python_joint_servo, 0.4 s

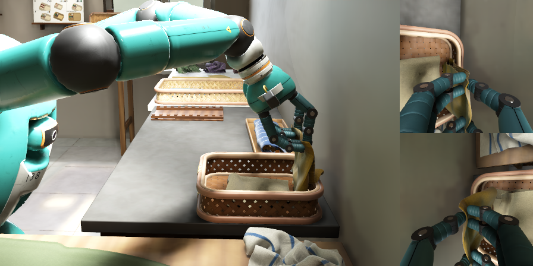R joints 129 61 -83 85 76 -72 -123, 711 -164 141, 56 -1 -83, -83 1 -56, 0, tips 0 -9 143, 12 9 145, -12 8 145. L joints 143 24 -102 56 -89 66 64, 709 -73 139, 56 0 -83, 83 -1 56, 0, tips 0 8 144, 12 -8 145, -12 -9 145. Torso joints 332. Base. Camera 554 -991 391, -4 96 -27, 100 4 0
right.servo_j([2.243, 1.066, -1.453, 1.488, 1.331, -1.251, -2.144])
right.gripper.move(0.000)
right.move_thumb(0.000, -0.009, 0.143)
right.move_index(0.012, 0.009, 0.145)
right.move_middle(-0.012, 0.008, 0.145)
left.servo_j([2.497, 0.413, -1.772, 0.971, -1.549, 1.159, 1.125])
left.gripper.move(0.000)
left.move_thumb(0.000, 0.008, 0.144)
left.move_index(0.012, -0.008, 0.145)
left.move_middle(-0.012, -0.009, 0.145)
torso.move(0.332)
base.move(0.000, 0.000, 0.000)

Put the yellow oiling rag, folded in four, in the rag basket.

right.servo_j([2.231, 1.099, -1.448, 1.608, 1.343, -1.295, -2.070])
right.move_thumb(0.000, 0.003, 0.137)
right.move_index(0.012, 0.000, 0.141)
right.move_middle(-0.012, 0.000, 0.141)
left.servo_j([2.510, 0.483, -1.775, 1.157, -1.552, 1.170, 1.233])
left.move_thumb(0.000, -0.004, 0.137)
left.move_index(0.012, 0.000, 0.141)
left.move_middle(-0.012, 0.001, 0.141)
